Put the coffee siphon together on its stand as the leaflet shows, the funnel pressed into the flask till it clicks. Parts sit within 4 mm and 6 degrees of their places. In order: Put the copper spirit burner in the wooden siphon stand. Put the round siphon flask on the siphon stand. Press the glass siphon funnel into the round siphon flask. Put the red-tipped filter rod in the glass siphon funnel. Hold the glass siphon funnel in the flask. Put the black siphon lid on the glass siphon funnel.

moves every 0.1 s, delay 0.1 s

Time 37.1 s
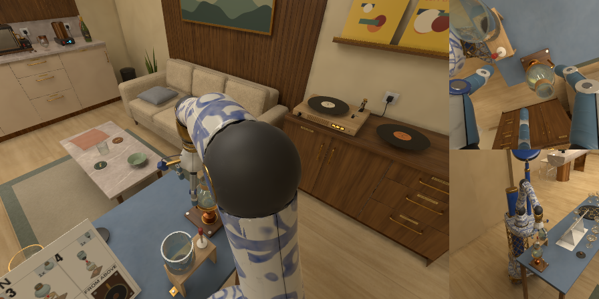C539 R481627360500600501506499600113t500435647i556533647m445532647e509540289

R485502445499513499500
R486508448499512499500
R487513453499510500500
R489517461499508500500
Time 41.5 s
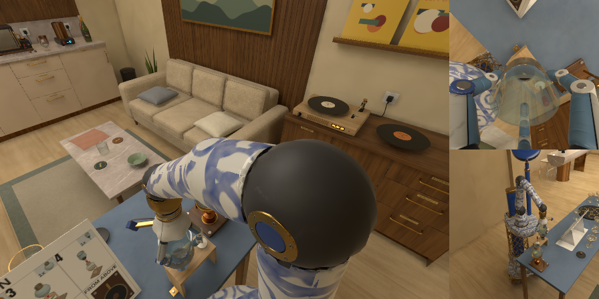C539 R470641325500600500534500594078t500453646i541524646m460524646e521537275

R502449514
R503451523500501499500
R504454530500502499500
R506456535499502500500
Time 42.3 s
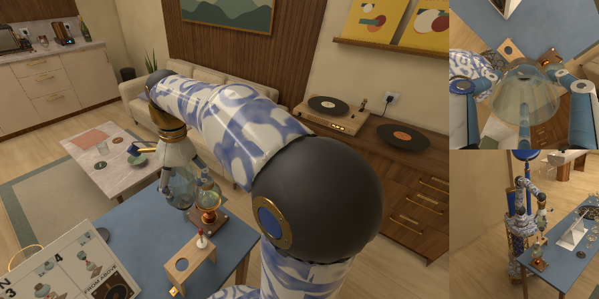C539 R476603349499600500540500592078t500453646i541524646m460524646e518538279

R517469544500504499500
R518475544500504500500
R519482543501505500500e477511529
R518491539501505500500e480512529
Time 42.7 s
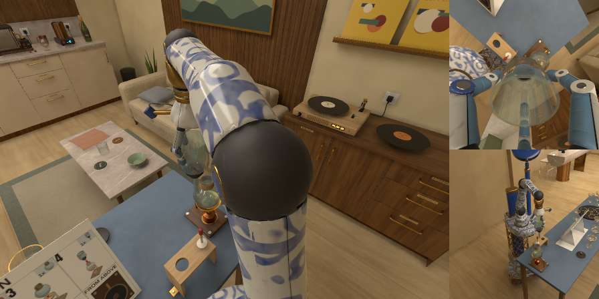C539 R483592367500600500546501589078t500453646i541524646m460524646e508541291

R515499533501504500500e486511527
R512504526500503500500e492509522
R509505519501502500500
R505504511
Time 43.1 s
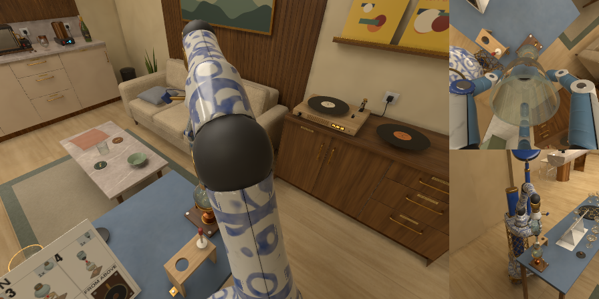C539 R488593378500600499550501587078t500453646i541524646m460524646e504545299

hold
hold
hold
hold
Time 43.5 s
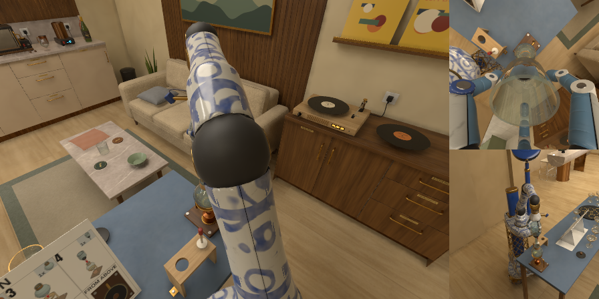C539 R489593380500600500550500587078t500453646i541524646m460524646e504545301

hold
hold
R499500499
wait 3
R497509503
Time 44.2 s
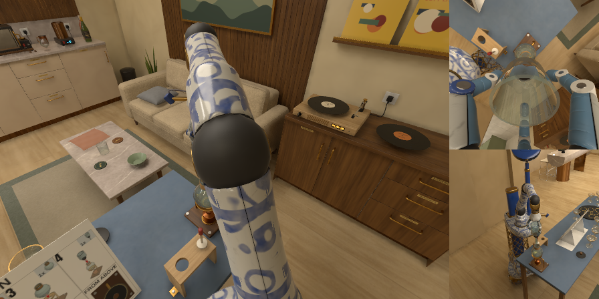C539 R489594380500600500550500587078t500453646i541524646m460524646e504545301

R494521505
R495532504
R498538501
R500536500500501500500
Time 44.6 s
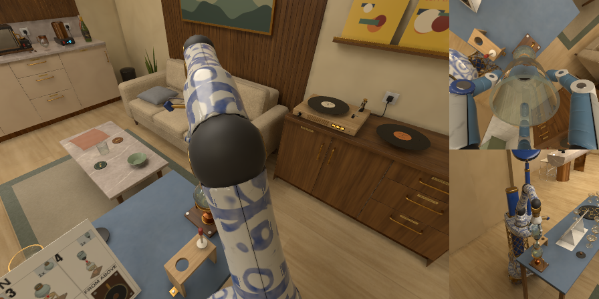C539 R487604381500600500550500587078t500453646i541524646m460524646e503546301

R500531500i459478484
R500524500
R500519499
R500515499
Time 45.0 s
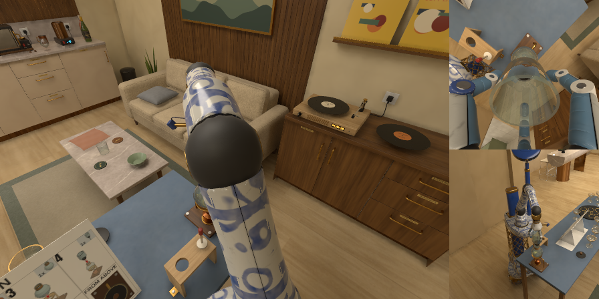C539 R487617381500600500551500586078t500453646i541525646m460524646e502546302

R500512500
R500511500
R500509500
R501509500
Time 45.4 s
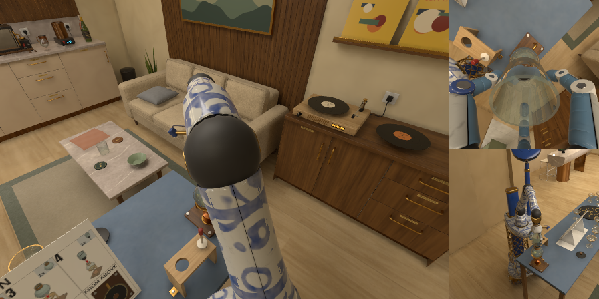C539 R487622381500600500550500586078t500453646i541525646m460524646e501547302

R501512500
Ri460476484
hold
R500507501
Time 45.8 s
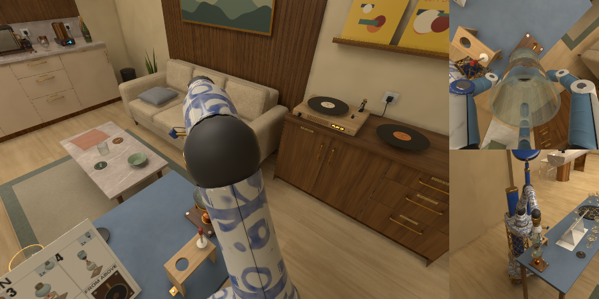C539 R487622381500600501551499586078t500453646i542525646m461524646e501547302

R500503500
R500498500
R500495500
R500494500
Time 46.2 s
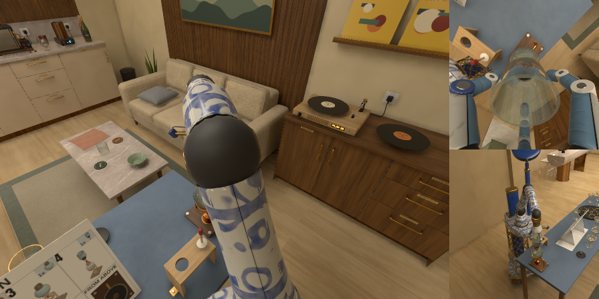C539 R487622381500600500551500586078t500453646i542524646m461524646e501546302

hold
R501498500
hold
hold
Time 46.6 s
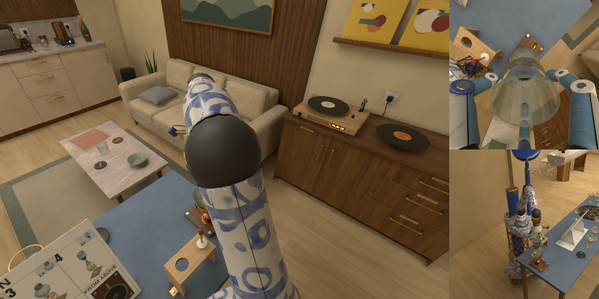C539 R487621381500600500550500586078t500453646i542524646m461524646e501546302

hold
R500500500500499500500t500517497i478487495m521487495
R500502500t500501500i500500501m500500501
R500501500500499500500t500499500i501500500m499500500
R500500500500498500500t500499500i501500500m499500500
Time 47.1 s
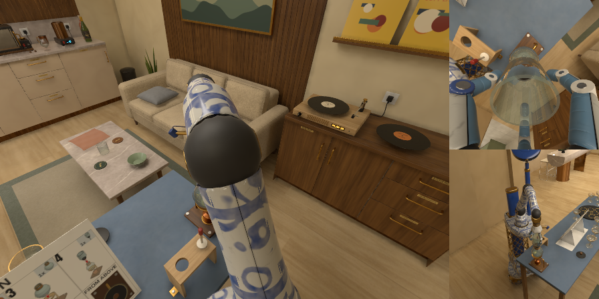C539 R487622381500600500549500587082t500451646i544526647m459525647e501547302

Rt500499500i501500500m499500500
R500498500500499500500t500498500i501501500m499501500
R501487499t500492500i507504500m492505500
R501477499t500489500i508504500m491505500
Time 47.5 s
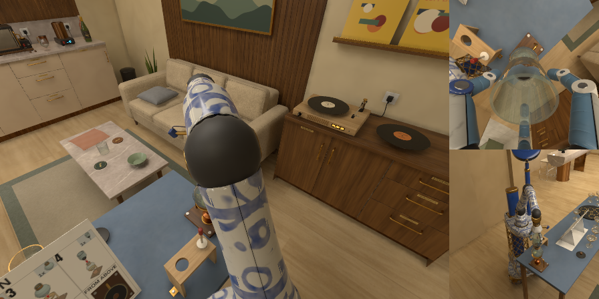C539 R487621381500600500548500588085t500449646i545526647m457526647e501547302

R499471498t500493501i505503500
R496472495m497501500
R491476484t500501500
R485484471
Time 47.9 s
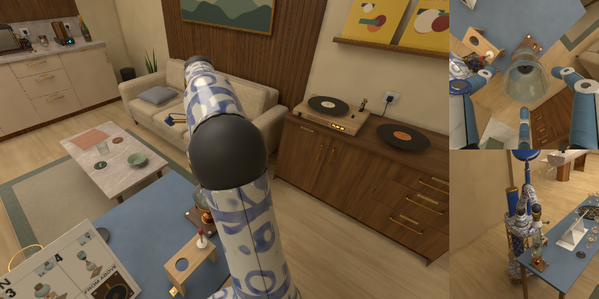C539 R485608378500600500548500588102t500440647i551530647m449530647e503544298

R481496460
R482508456
R488520456499501500500
R495529458
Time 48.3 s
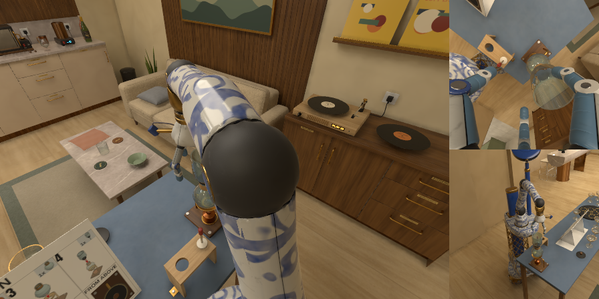C539 R478611361500600501548500588101t500441646i551530647m449530647e511539286

R503536462499501500500
R507538466500501500500
R509538472
R510536476
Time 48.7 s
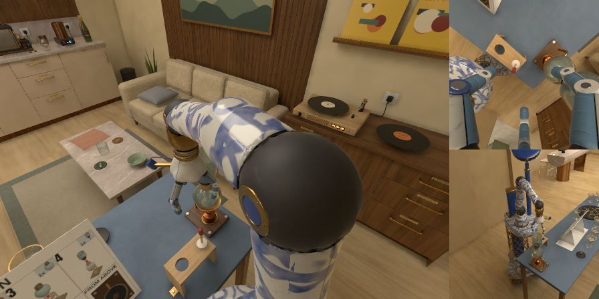C539 R480625347500600501549500587101t500441646i551530647m449530647e517538280

R509533482499501500500
R507529488
R504524493
R502518497
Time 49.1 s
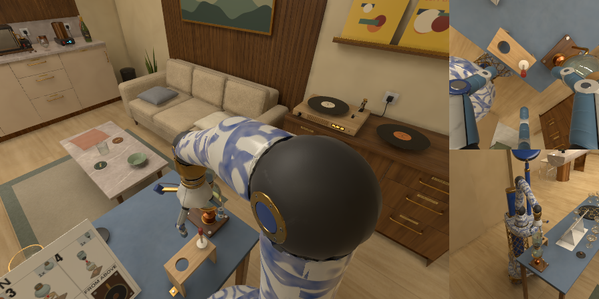C539 R483640340500600500550500586101t500441646i551530647m449530647e519537279

R501511499
hold
hold
hold
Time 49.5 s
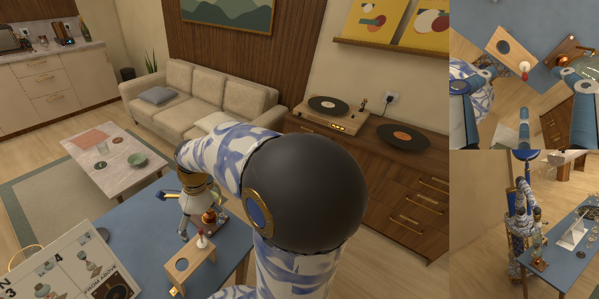C539 R484643340500600500550500586101t500441646i551530647m449530647e518538280

hold
R502511500t500506500i496497500m504497500
R503523501t500511500i491495500m509494500
R502525501t500511500i490494500m510494500
R500520501t500508500i490494500m510494500
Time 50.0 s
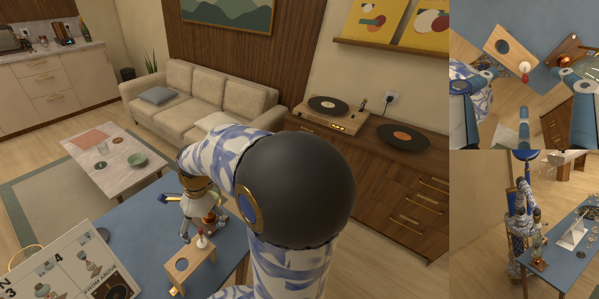C539 R484648340500600500550500586092t500447646i547527647m453527647e515538281

R500512500i490494500m510494500
Rt500508500i490494500m511494500
Rt500511500i489494500m511494500
Rt500512500i489494500m511494500
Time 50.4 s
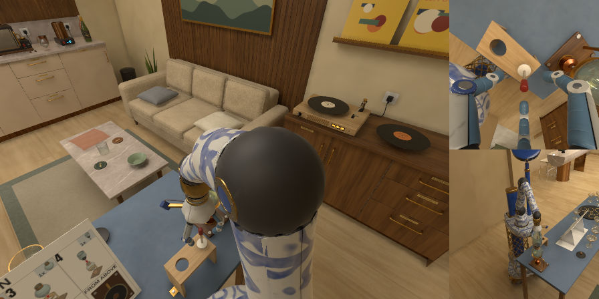C539 R484653340500600500550500587067t500456647i535520647m465520647e512539284

Rt500512500i489493500m511494500
Rt500512500i489493500m511494500
Rt500512500i494497499m505497499
Rt500505500i495497499m505497499
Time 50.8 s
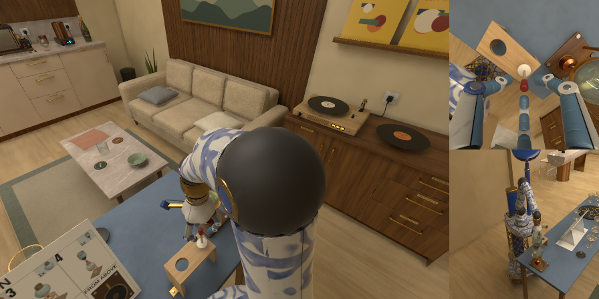C539 R484653340500600500550500587037t500471647i522513647m478513647e512539284

Rt500505500
Rt500502499i495497499m504497499
Rt500502500i499499500m501499500
Rt500505500i496498500m503498500
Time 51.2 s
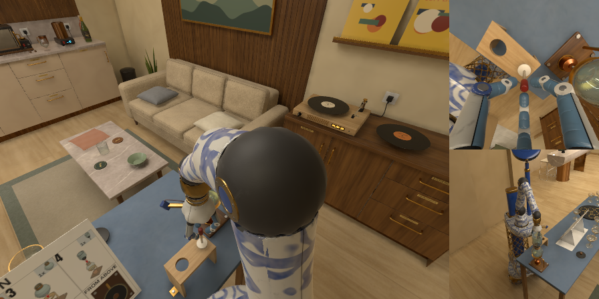C539 R484653340500600500550500587023t500479646i516509646m483509646e512539284

Rt500504501m503499501
Rt500505500i496498500m503498500
Rt500505500i496498500m504498500
Rt500505500i496498500m504498500
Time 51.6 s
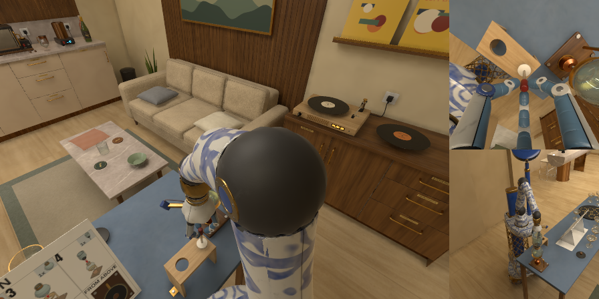C539 R484653340500600500550500587015t500484647i513508646m486508646e512539284

Rt500503500i501500500m504498500
Rt500502499i498499499m501499499
Rt500505497i494496496m505497496
Rt500507496i491494495m507496495
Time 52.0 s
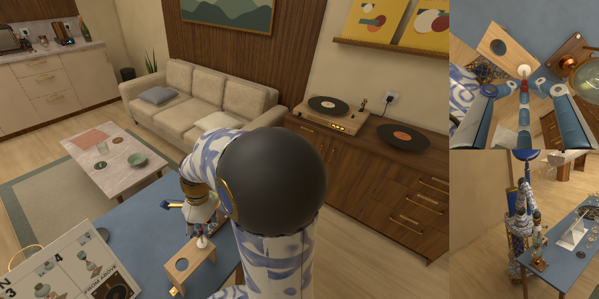C539 R484653340500600500550500587012t500486647i513508647m488507647e512539284

Rt500506497
Ri492495496m506496497
hold
R500498500
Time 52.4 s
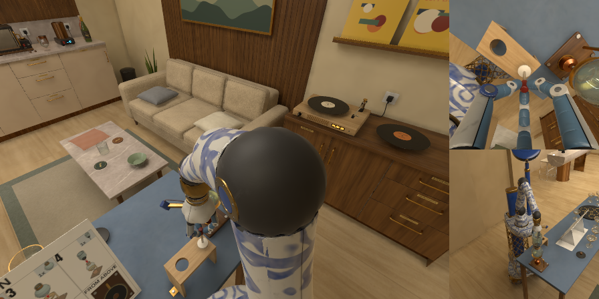C539 R484653340500600500550500587010t500487646i511507646m489507646e512539284

R500487500
R500475500
R500465500
R500458500
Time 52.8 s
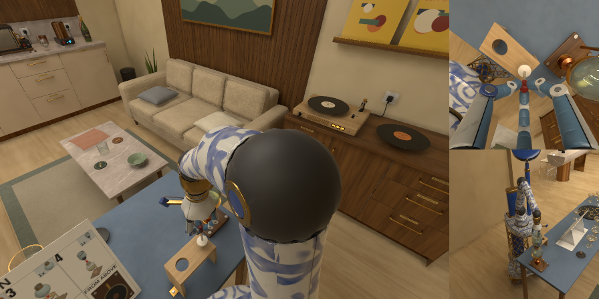C539 R484646340499600500550500586010t500487646i511507646m488507646e518538280

R500453503501500500500t500507497i491494496m508495496
R501449507t500508496i490494495m509494495
R501448510500500500500i490493494m510494495
R500448513
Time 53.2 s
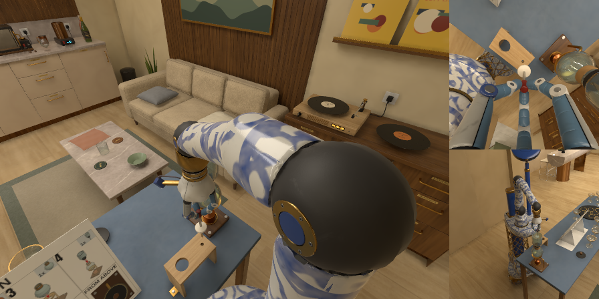C539 R485626342499600501550499586010t500487646i511507646m488506646e525537275

R500448515
R501449516m510495495
R501450518
R502450520
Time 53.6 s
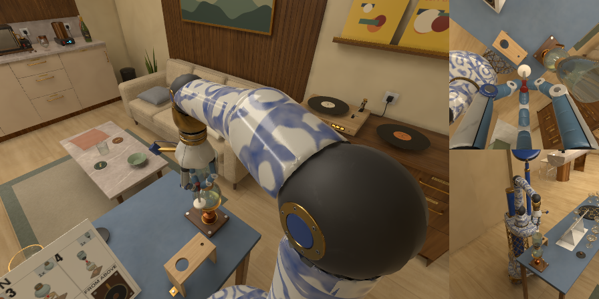C539 R485604348499600501550500586009t500487646i511507646m489507646e523537276

R502451522
R502452524
R503455528e469507527
R503462531
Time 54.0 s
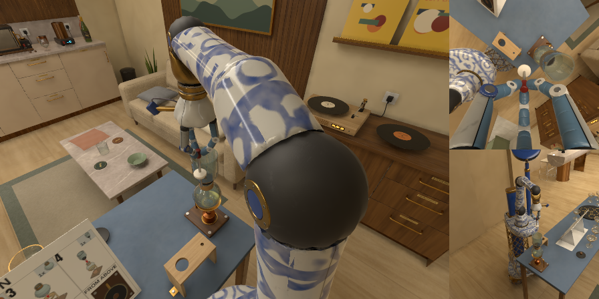C539 R486583358499600501551500586009t500487646i511507646m489507646e514539285

R502474535499499499500
R503488538
R502507539
R500522534
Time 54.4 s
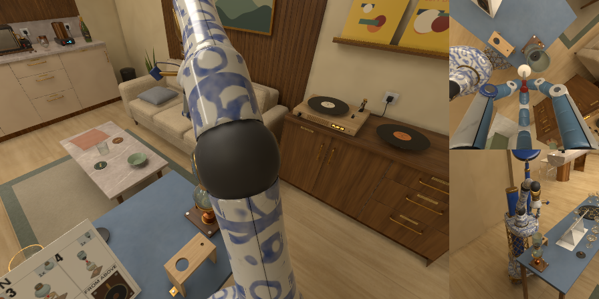C539 R487573372500600500550500586009t500487646i511507646m489507646e503546302

R499529524
R500530514
R500526505
R500520501
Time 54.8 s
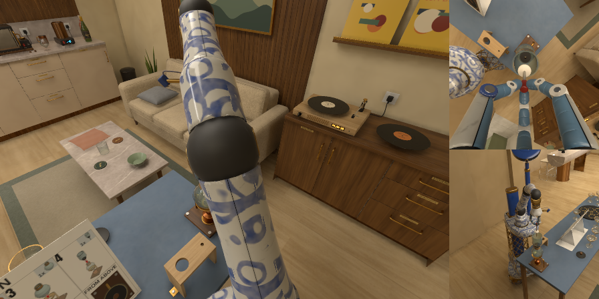C539 R487584380500600499550500586009t500487646i511507646m489507646e501548305

R500510500
R500503500
Rt500507497i492495496m508495496
Rt500506497i493496496m506496497
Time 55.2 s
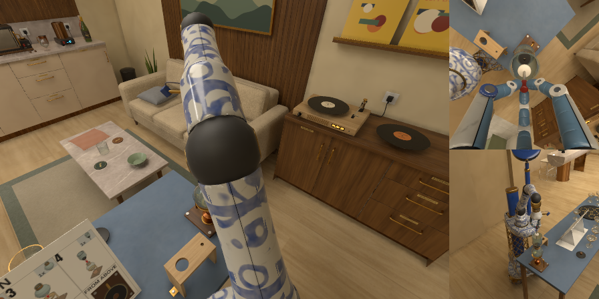C539 R487589381500600500550500587009t500487646i511507646m489507646e501547303

hold
hold
R499510500i493495496
R499521501
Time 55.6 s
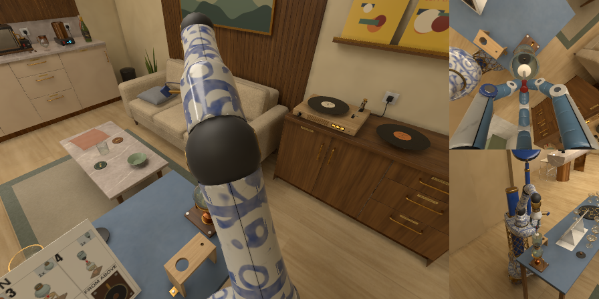C539 R487590381500600500550500587010t500487646i511507646m488507646e501547303

R499527501
R499528500t500507497i492494496m508495496
R499527499t500508496i490494495m509495495
R499526500t500509496m510494495
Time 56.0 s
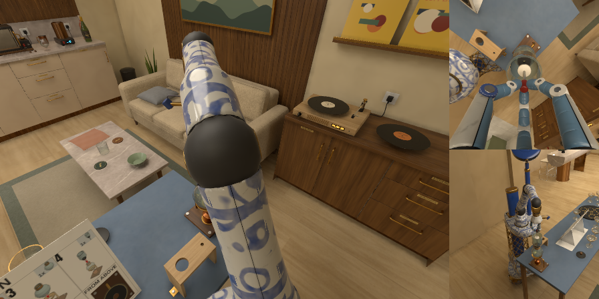C539 R486600381500600500550500587010t500487646i511507646m489507646e501546302

R500525501
R501525500i490493494
R501521500
R500517500
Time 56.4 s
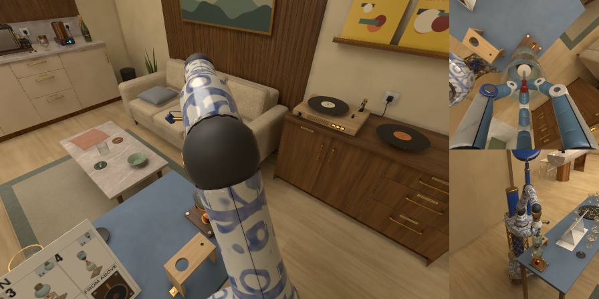C539 R487611381500600500550500587009t500487646i511507646m489506646e501546301

R500509500
R500503500t500506497i493495496m506496496
hold
hold
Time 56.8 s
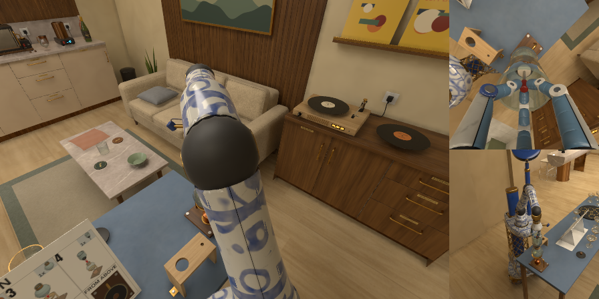C539 R487616381500600500550500587010t500487647i511507646m489506646e501546301

Rt500503498i497498498m503498498
R500500500500499500500t500501500i500500501m500500501
Rt500499500i501500500m499500500
R500500500500499500500t500499500i501501500m499501500
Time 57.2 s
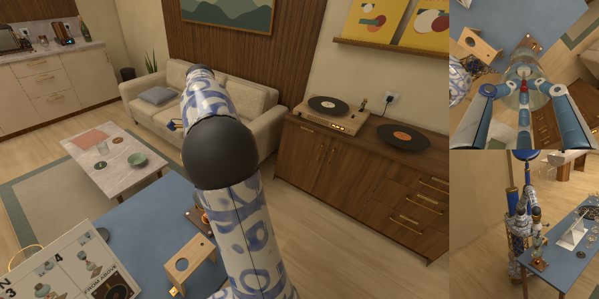C539 R486616381500600500549500587012t500486647i512507647m488507647e501546301

R500499500500499500500t500498499i502501499m498501499
R500497500500498500500t500497500i503502500m497502500
R501488500t500492500i509505500m491505500
R500480501t500487500i515508500m485509500
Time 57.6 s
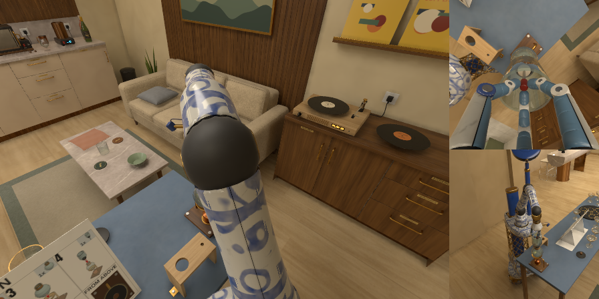C539 R486615381500600500548500588015t500484646i513508646m487508646e501546301

R495476505t500489500i512507500m488507501
R487476511t500493500i506504500m494504501
R475482519
R464490526
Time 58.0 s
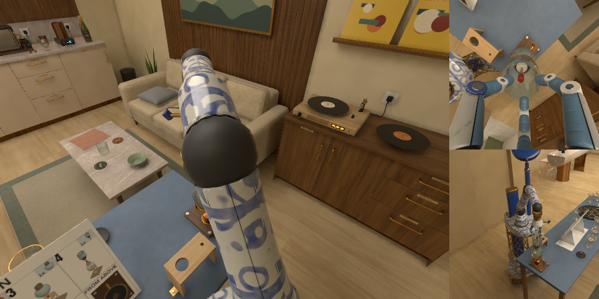C539 R483605384500600500548499588044t500471647i526515646m474515647e498550306

R459508528m500499500
R460526525
R465539518500500501500
R471547513
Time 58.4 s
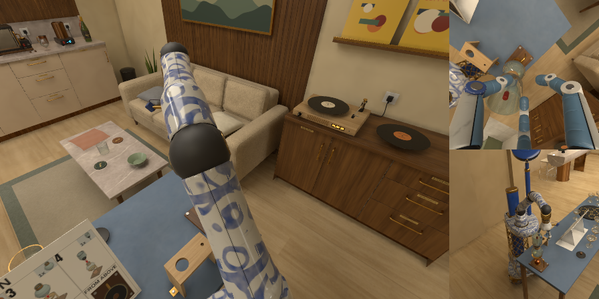C539 R466610394501600500547500588044t500470647i526516646m474515647e489562319

R477552508
R481554506
R485555504e484514502
R487556502
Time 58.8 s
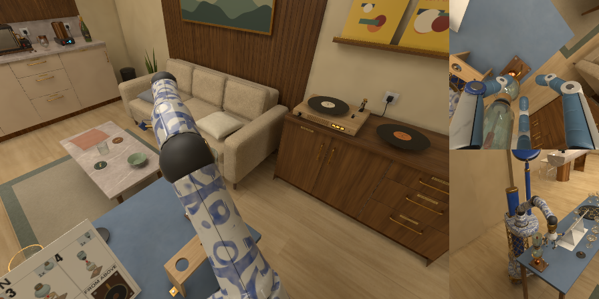C539 R457632398501600500547500588044t500470647i526516646m474515647e483569322

R490557501
R492556501
R493553500
R494550499
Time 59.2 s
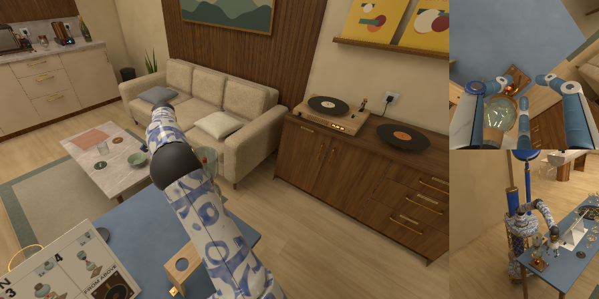C539 R453655398501600500547500588044t500470647i526516646m474515647e478576324

R496545499
R497538500
R498529500
R498521500
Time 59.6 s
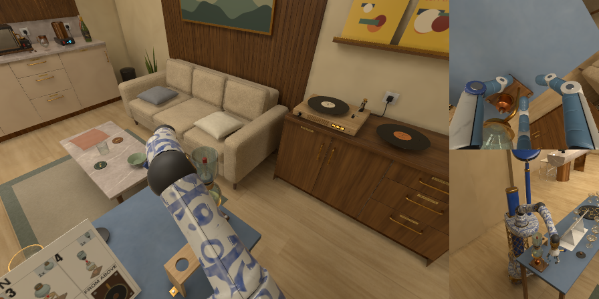C539 R452672398501600500547500588044t500470647i526516646m474515647e476581326

R499512500
hold
hold
hold
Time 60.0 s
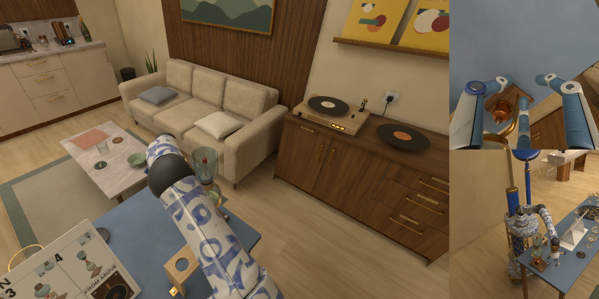C539 R451678398500600500547500588044t500470647i526516646m474515647e475584327

B501503504
B503513517
B506527535
Ri500499500 B509538551
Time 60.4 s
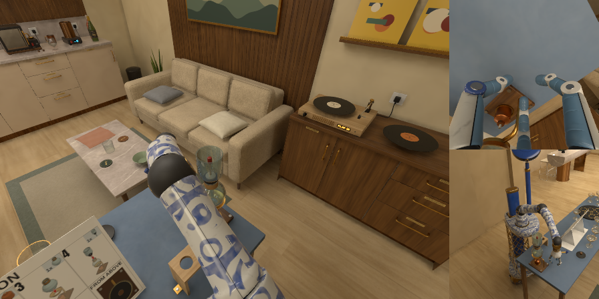C539 R451678398500600500547500588044t500470647i526516646m474515647e474583327

B510546561
B510548564
B510547562
B509539551
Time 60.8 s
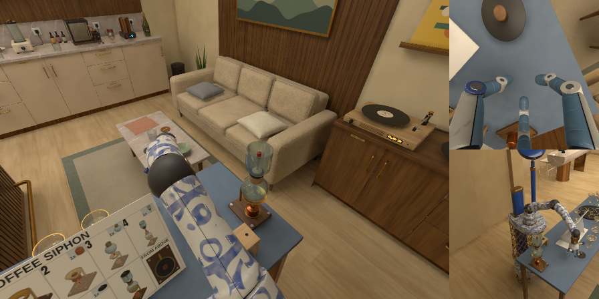C539 R451678398500600500547499588044t500470647i526515646m474515647e479583329

B506528537
B503514519
hold
hold
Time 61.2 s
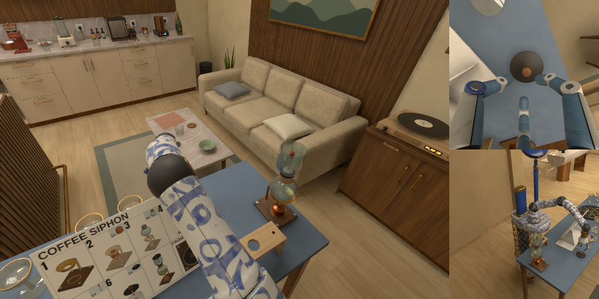C539 R451678398501600501547499588044t500470647i526515646m474515647e475584327

hold
hold
hold
hold
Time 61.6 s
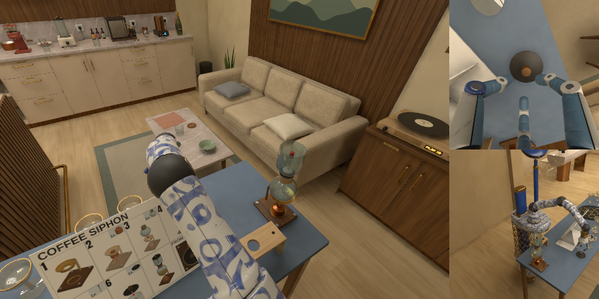C539 R451678398500600500547499588044t500470647i526515646m474515647e475583327

hold
R500511502t500502500i499500500m502499500
R499523503500499500500t500505500i496498500m505498500
R499530504t500505500m505498500
